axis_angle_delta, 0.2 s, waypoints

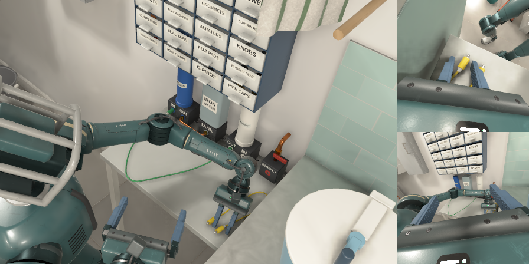R 313 -132 454, 32 94 -7, 95 -32 4, 110. L 527 81 17, -34 -50 -80, -83 56 0, 34. Base. Camera 316 -580 1149, 11 68 -72, 99 -9 7

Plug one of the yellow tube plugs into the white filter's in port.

right position: 0.0 0.0 0.0
left position: 0.0 0.0 0.0; gripper: 0.0
base: 0.0 0.0 0.0
